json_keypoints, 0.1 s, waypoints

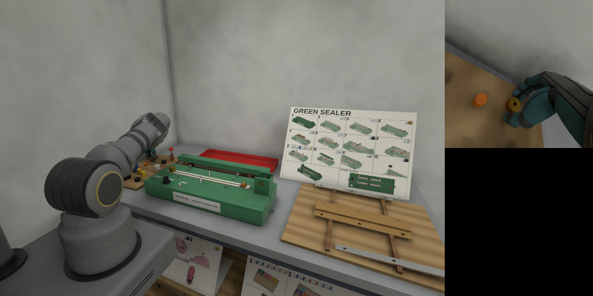R 585 362 23, 0 2 -100, 36 93 2, 33, tips 12 17 104, 20 62 105, 5 62 105. Base. Camera -162 -403 437, 84 43 -34, 44 -90 -3
{"arm": {"points": [585.0, 359.8, 142.6, 575.6, 337.2, 22.1, 594.7, 386.8, 23.0], "thumb": [12.3, 16.5, 104.5], "index": [20.2, 62.4, 105.1], "middle": [5.1, 62.2, 105.1]}, "base": [0.0, 0.0, 0.000]}

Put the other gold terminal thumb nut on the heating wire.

{"arm": {"points": [584.0, 360.3, 142.7, 576.5, 340.4, 22.3, 593.8, 384.2, 23.2], "thumb": [12.3, 22.5, 104.5], "index": [20.2, 58.4, 105.1], "middle": [5.1, 57.2, 105.1]}, "base": [-0.2, 0.8, 0.000]}
